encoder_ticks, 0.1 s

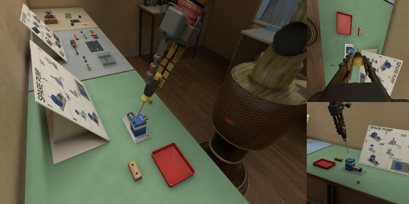R joints 9 -8 35 99 1 31 -104, 601 -89 275, 38 -6 -92, 92 9 38, 31. Torso joints 257. Camera 834 240 533, -44 -62 -66, -85 53 6
2152,1958,2445,3172,2057,2404,861,31,257

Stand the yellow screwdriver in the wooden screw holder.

2124,1933,2465,3206,2054,2336,1124,0,257
